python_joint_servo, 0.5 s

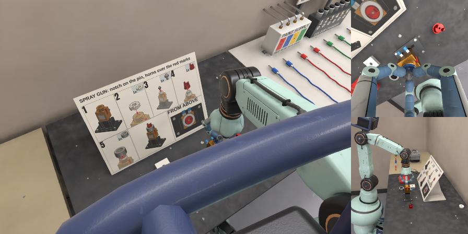R joints 23 -17 122 5 65 137, 273 -106 148, 0 0 -100, -95 -31 0, 17, tips 0 -17 132, 14 8 132, -15 8 132. Torso joints 143. Camera 89 232 772, 44 -37 -82, -61 -79 2
arm.servo_j([0.400, -0.289, 2.122, 0.089, 1.127, 2.399])
arm.gripper.move(0.017)
arm.move_thumb(0.000, -0.017, 0.132)
arm.move_index(0.014, 0.008, 0.132)
arm.move_middle(-0.015, 0.008, 0.132)
torso.move(0.143)

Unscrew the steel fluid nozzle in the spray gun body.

arm.servo_j([0.394, -0.291, 2.120, 0.086, 1.131, 1.810])
arm.gripper.move(0.002)
arm.move_thumb(0.000, -0.003, 0.122)
arm.move_index(-0.006, -0.004, 0.115)
arm.move_middle(0.006, -0.003, 0.116)
